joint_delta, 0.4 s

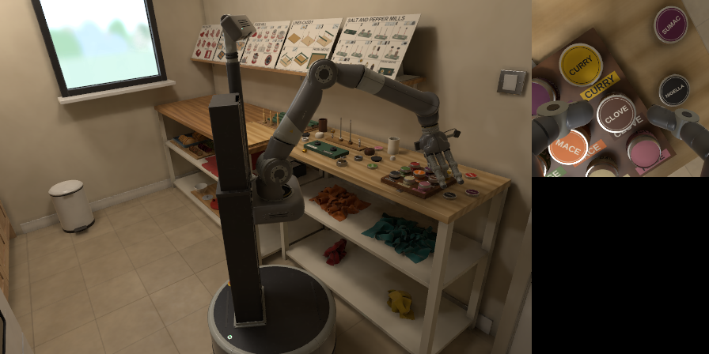R joints -14 26 -20 92 -10 58 73, 694 -38 62, 25 -9 -97, -10 -99 7, 53, tips 0 -39 162, 30 120 161, 0 37 164, -30 124 157. Torso joints 566. Base. Camera 3 -1243 675, 2 91 -42, 100 -5 -8

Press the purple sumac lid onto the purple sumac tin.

R589570543362502602298500t500501500i500505496m500500500r500500500 B500500500
